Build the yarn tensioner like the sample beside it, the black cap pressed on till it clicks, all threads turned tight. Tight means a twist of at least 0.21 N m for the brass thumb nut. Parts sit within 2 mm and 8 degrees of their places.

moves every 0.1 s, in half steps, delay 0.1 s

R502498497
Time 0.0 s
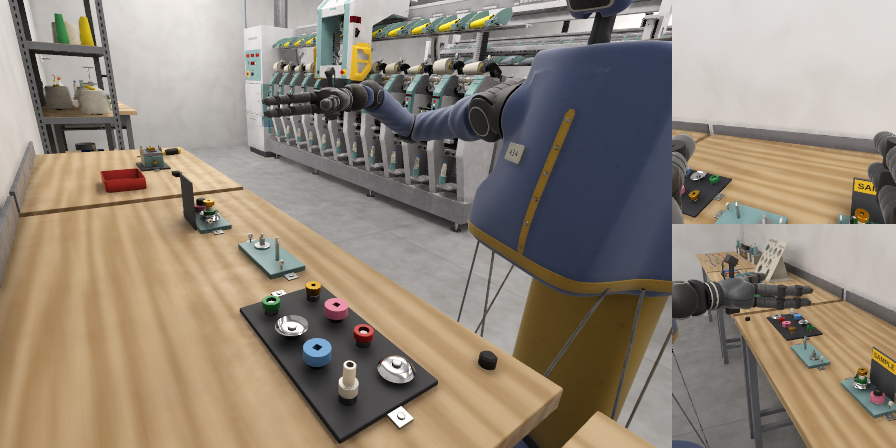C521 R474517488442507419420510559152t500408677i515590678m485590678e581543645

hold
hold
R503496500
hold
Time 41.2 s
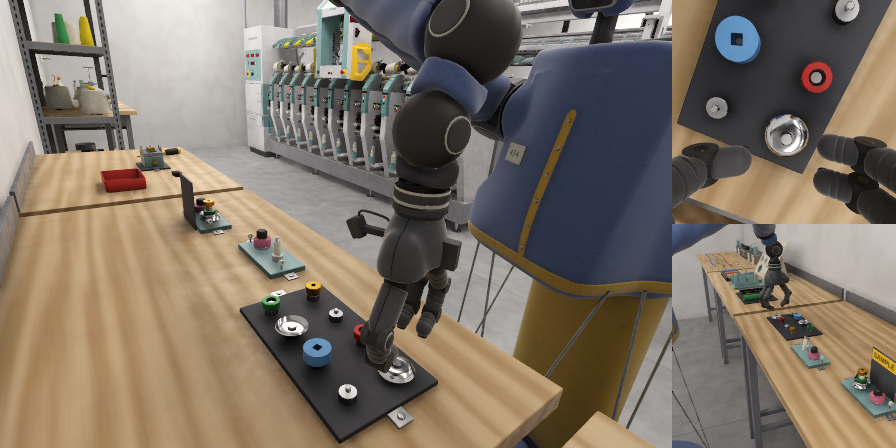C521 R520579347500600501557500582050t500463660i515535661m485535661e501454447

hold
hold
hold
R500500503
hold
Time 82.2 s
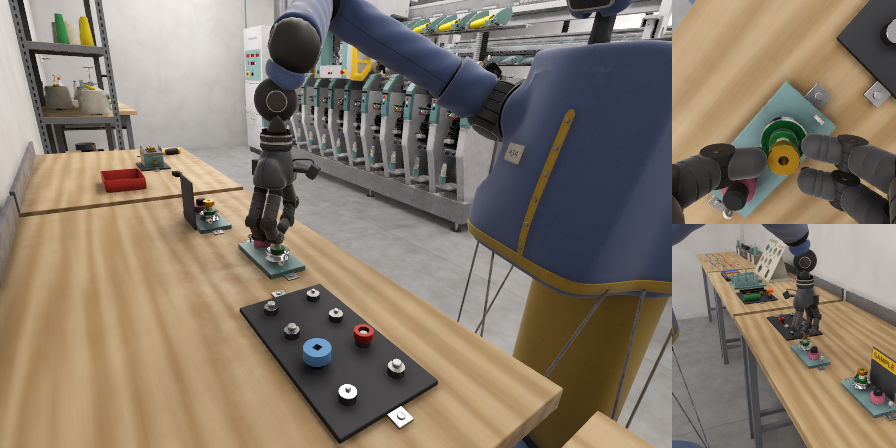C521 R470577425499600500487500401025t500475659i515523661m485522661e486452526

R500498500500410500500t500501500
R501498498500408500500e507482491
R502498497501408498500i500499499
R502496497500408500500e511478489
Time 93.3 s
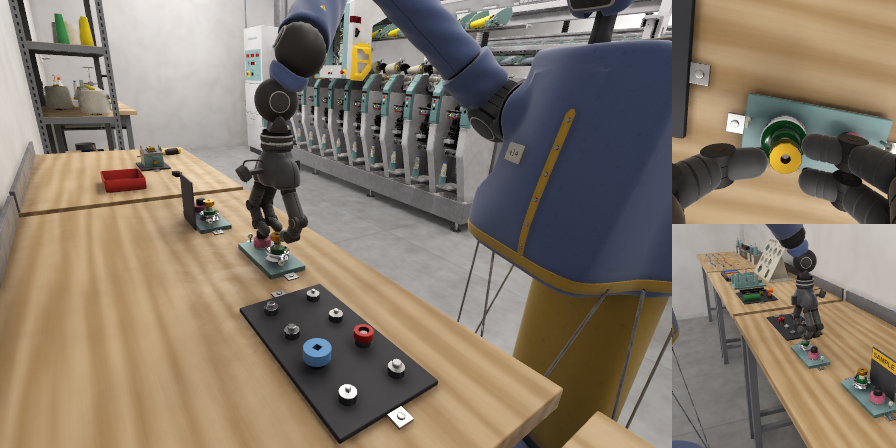C521 R470577425500600500421499561025t500475658i515523661m485523660e506421506

R503498500500410500500
R503496500500426500500e494508505
R503498500498448499500e473526528
R502500501498474499500e480520520
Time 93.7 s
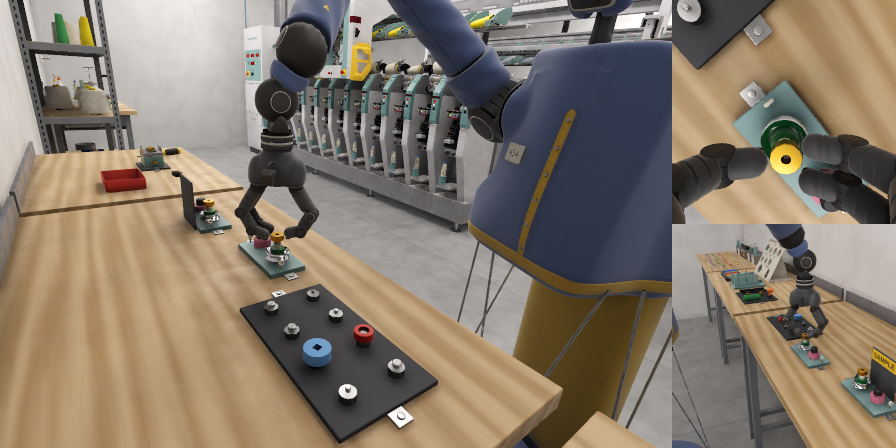C521 R471577425499600500400499503025t500475658i515523661m485523660e507421506

R501498498500492500500
hold
hold
R503496500502510501500t500505500i500494500m500495500e479522517
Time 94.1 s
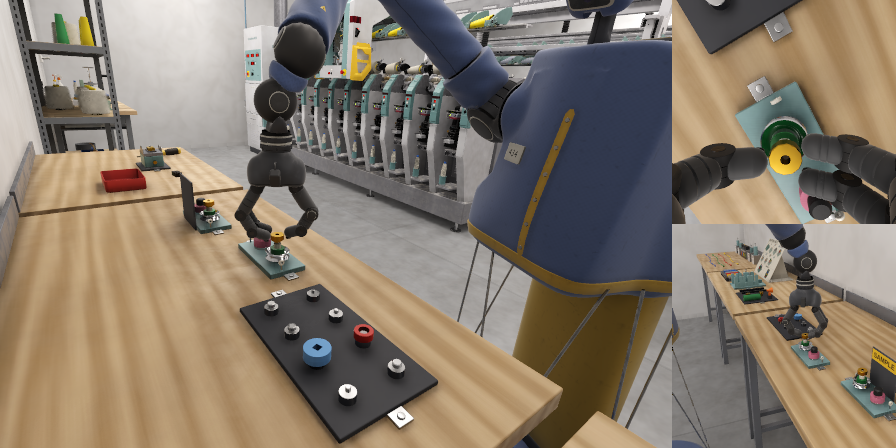C521 R470577425500600500400500496025t500475658i515523661m485523660e506421506

R501498498500524500500e463542535
R501500498500542500500m500495500e452560546
R501498498500560500500t500499500i500499499m500500499
R501498498502580501500t500505497i500495497m500496498
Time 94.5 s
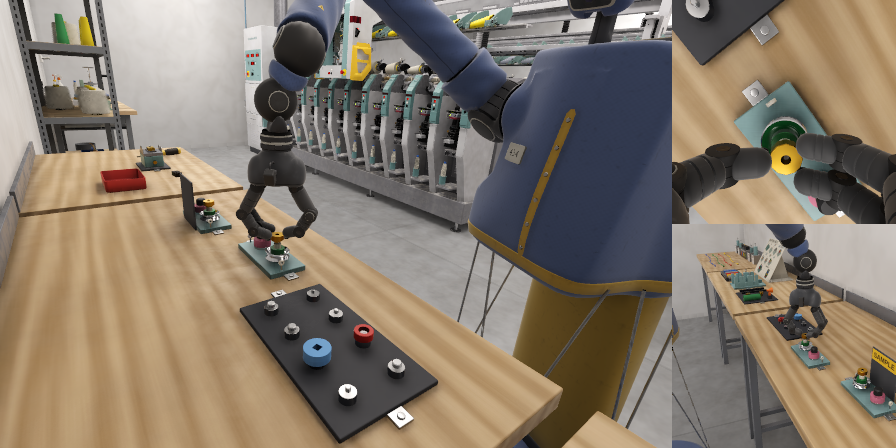C521 R470577425500600500402500520017t500479659i515519661m485519660e499431515

R502498497502592501500t500512493i500490494m500491495
R502498497500596500500t500516491i500486493m500488494
R503498500499596502500i500486492
R503498500502596501500t500516491i500485492m500486493e480528512
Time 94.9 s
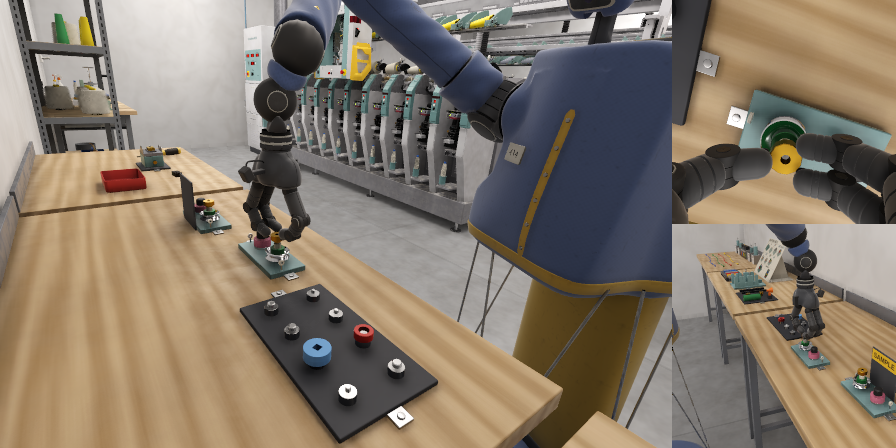C521 R470577425500600500438500578017t500479658i515519661m485518659e494438520

R503498500502596501500
R503498500500594500500
R503498500500596500500e485530513
R503500500502596501500
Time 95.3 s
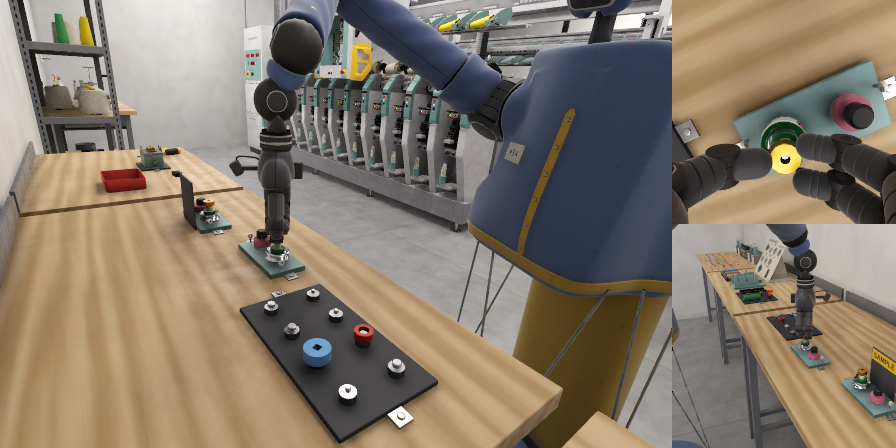C521 R470577425500600500506500600017t500479658i515518661m485518660e491443522

R503500500502596501500
R503500500500596500500e484528511
R503500500500596500500
R503500500502596501500
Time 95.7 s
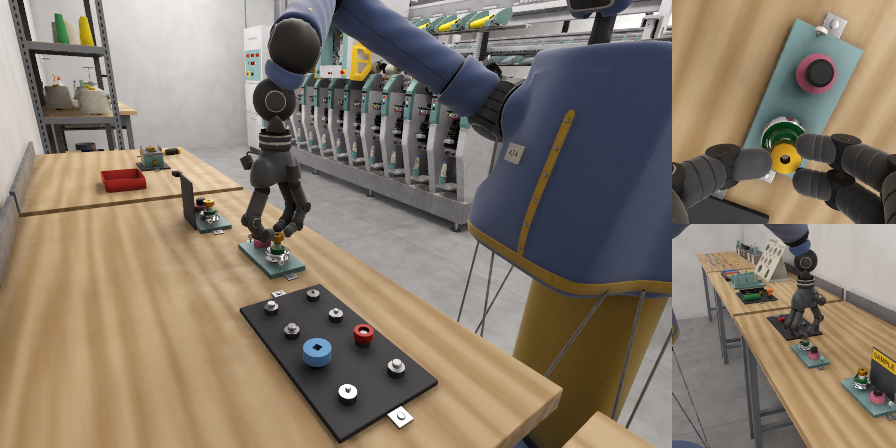C521 R470577425500600500565500576017t500479658i515518661m485518660e489447524

R503500500502596501500e487528507
R503500500500592500500e491520505
R503500500500588500500e496508502
R503500500500586500500
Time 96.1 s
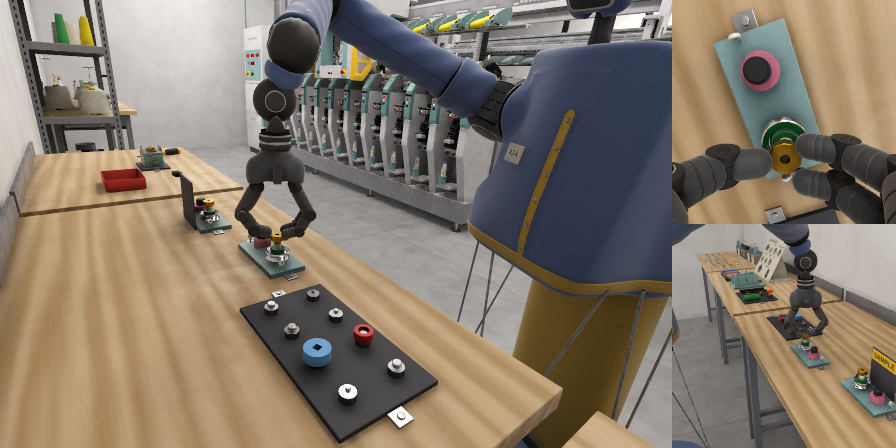C521 R470577425500600500600500505017t500479658i515518661m485518660e486452526

R506500499502590501500e491520505
R506500499502594501500
R504500498500594500500e488526506
R504500498500594500500
